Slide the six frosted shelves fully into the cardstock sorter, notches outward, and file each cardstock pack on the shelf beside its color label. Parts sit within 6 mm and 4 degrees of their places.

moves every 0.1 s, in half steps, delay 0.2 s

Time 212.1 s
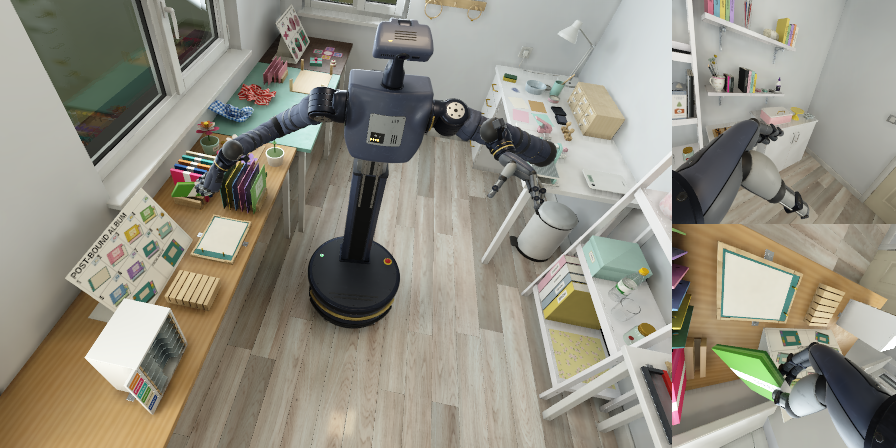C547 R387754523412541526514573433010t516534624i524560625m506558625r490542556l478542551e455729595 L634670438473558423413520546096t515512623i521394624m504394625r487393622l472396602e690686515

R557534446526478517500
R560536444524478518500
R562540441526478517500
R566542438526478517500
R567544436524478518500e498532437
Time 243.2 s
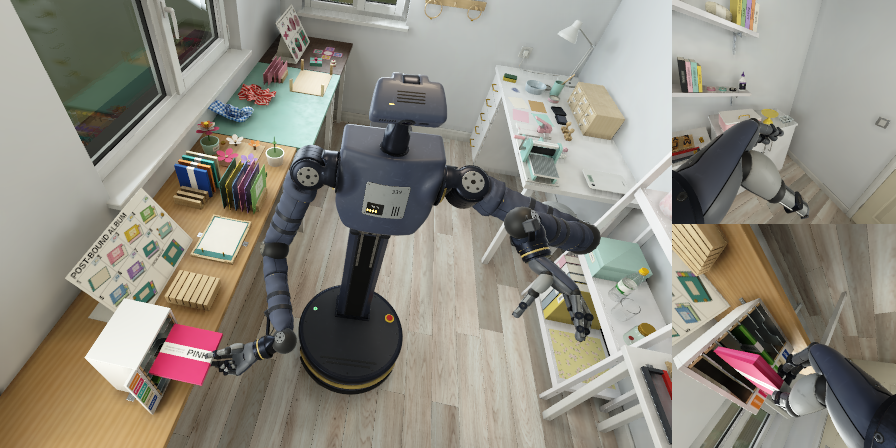C547 R428775364408473474472596499010t515533625i524559625m507558625r490543556l478542551e466752449 L621671344469558424416520550096t515512623i521394624m504394625r487393622l472396602e681686419

R488500502
R489500504
R489498504
R488498502
R492498502
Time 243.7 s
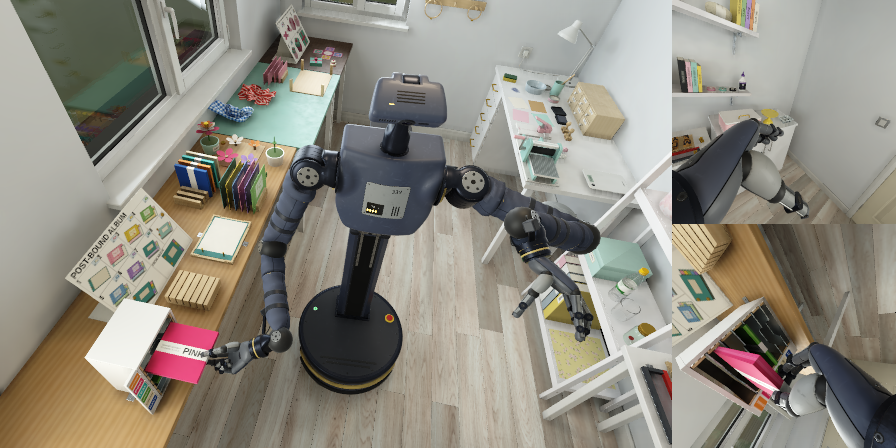C547 R425775365408472474471596499010t515533625i524559625m507558625r490543556l478542551e465751449 L621671344469558424416520550096t515512623i521394624m504394625r487393622l472396602e681686419

hold
hold
R480500504
R459502508
R445502511
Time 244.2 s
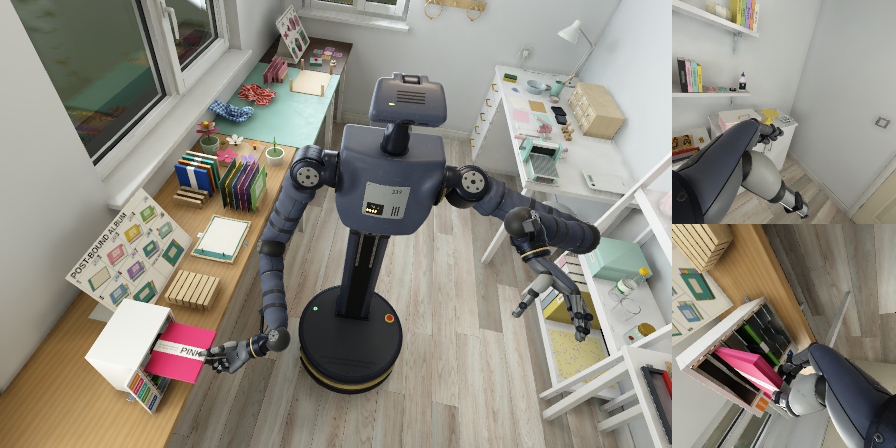C547 R423774365408472473471596499010t515533625i524559625m507558625r490543556l478542551e464751450 L621671344469558424416520550096t515512623i521394624m504394625r487393622l472396602e681686419

R441502509
R439502510t501519493i497489495m499495498
R439502512
R441502511
R441502511
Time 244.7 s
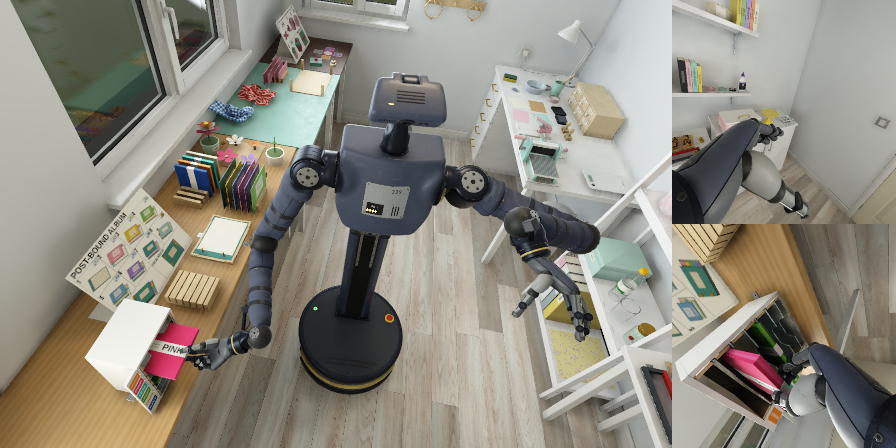C547 R406776368408472474471596499010t515534625i523559625m506558625r490543556l478542551e456748453 L621670344469558424416520550096t515512623i521394624m504394625r487393622l472396602e681686419

R445502511
R451502509
R465500507
R478500504
R490500502
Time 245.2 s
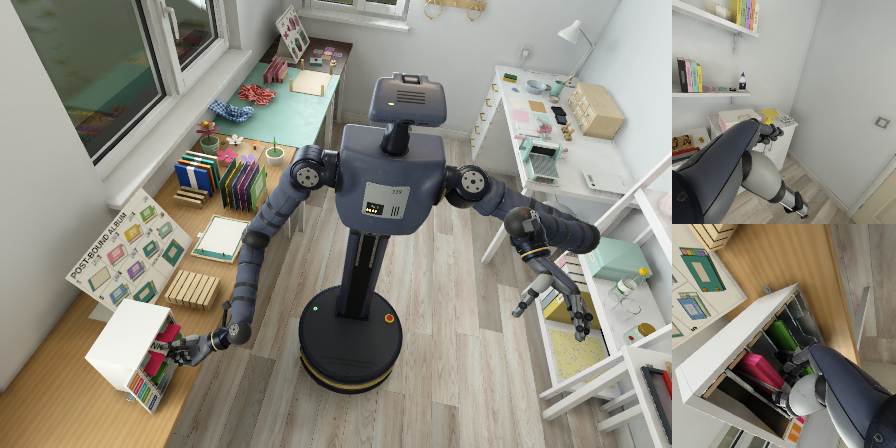C547 R393776370408472474471596499010t515534625i523559625m506558625r490543556l478542551e451745454 L621670344469558424416520550096t515512623i521394624m504394625r487393622l472396602e681686419

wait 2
Rt502514496i499492498m500496499
Rt501505499i500497500m500499500
Rt500499500i500501500m500501500
Rt500498500i500502500m500502500
R500500500t500497500i500503500m500504500
Ri500503500
hold
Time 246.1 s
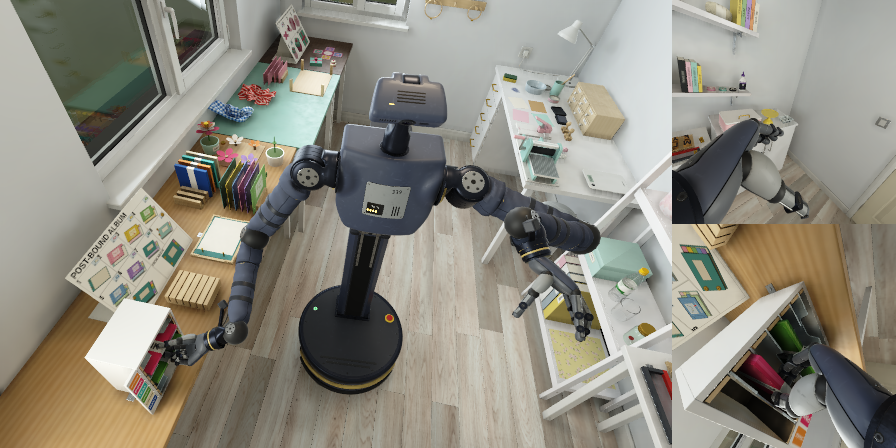C547 R391776370408472474471596499014t515531625i523561625m506560625r490543556l478542551e450745454 L621670344469558424416520550096t515512623i521394624m504394625r487393622l472396602e681686419

Rt500499500i500501500m500502500r500500503l500499501
hold
Rl500499501
Rr500499502l500500501
Rl500500502
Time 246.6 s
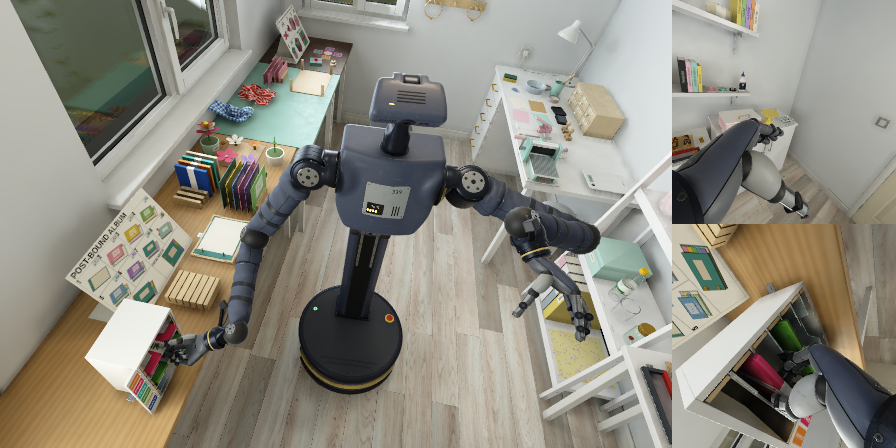C547 R391776370408471474471596499019t515529625i523563625m506563625r490543559l478541552e450745454 L621670344469558424416520550096t515512623i521394624m504394625r487393622l472396602e681686419

R502502500
R518502499m500502501r500499501
R536500495l501500501
R553498490m500501500r500500502l501500502
R565498487500500500500i500501500r500499503l500500503
R577498487r500498503
R579498487r500499503
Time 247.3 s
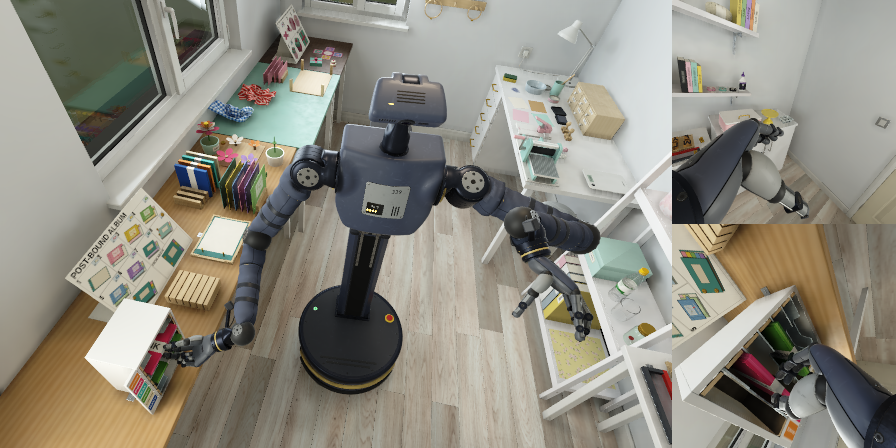C547 R398776369408472473471596499020t515529625i523563625m506565626r490541561l479540554e452746454 L621670344469558424416520550096t515512623i521394624m504394625r487393622l472396602e681686419

R579498487l500500502
R575500486i501500500r500500502l501499503
R559500489
R541500492l500499501
R520500496l500499500
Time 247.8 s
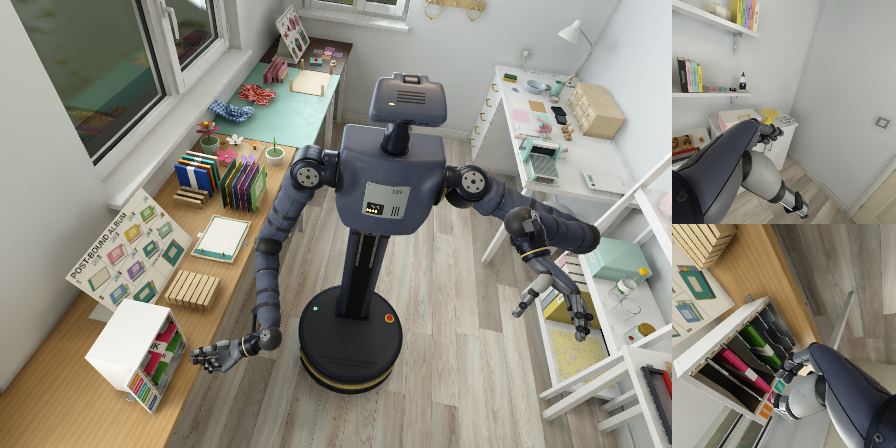C547 R419776366408472473471596500020t515529625i523564625m506564625r490540565l478540558e462750451 L621670344469558424415520550096t515512623i521394624m504394625r487393622l472396602e681686419

R506500499
hold
hold
hold
B495500500
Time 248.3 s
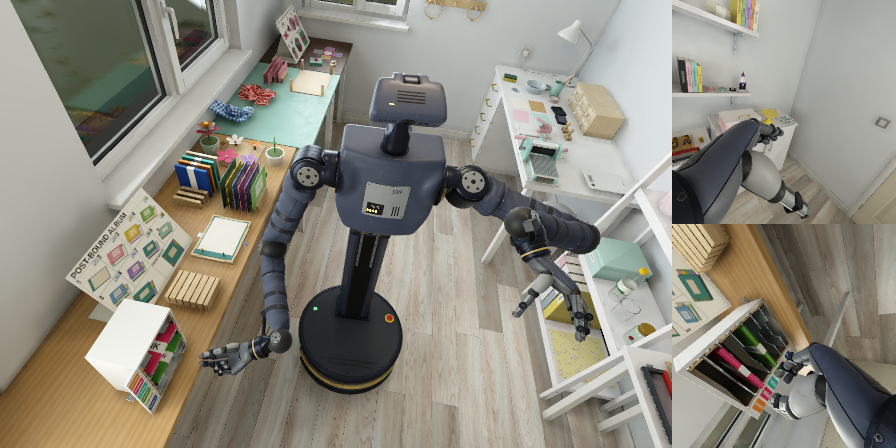C547 R424776364408472473471596499020t515529625i524564625m506564625r490540566l478539559e465751449 L621670344469558424416520550096t515512623i521394624m504394625r487393622l472396602e681686419

B485500501
B475500502
B465500502
B456500503
B448500503
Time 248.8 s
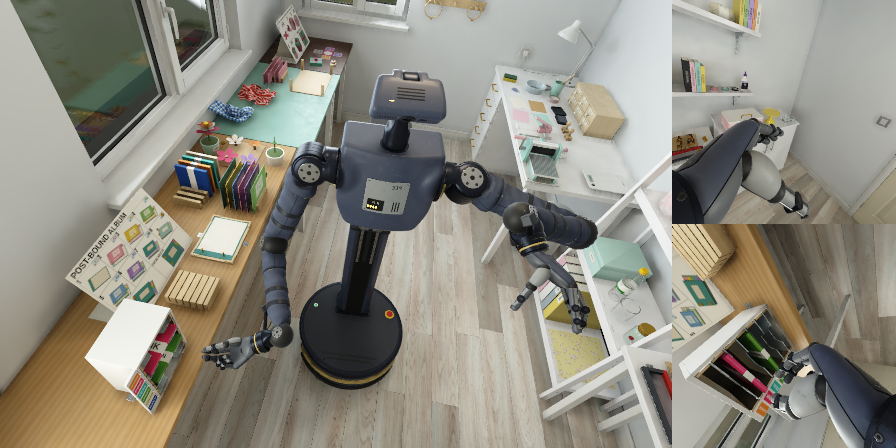C547 R426776373408472473471596500020t515529625i524564625m506564625r490540566l478539559e466751459 L622671354470558424415520549096t515512623i521394624m504394625r487393622l472396602e682686429

B442500504
B437500504
B433500505
B431500505
B432500505
